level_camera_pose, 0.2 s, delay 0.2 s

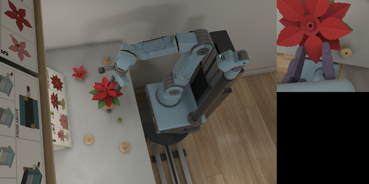R -41 1151 610, -36 90 -23, -52 1 85, 33. Camera 1337, 7 90 43, 100 -8 0
R490788402464590477448501585033

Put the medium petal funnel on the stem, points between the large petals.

R490791402463590477448500585023
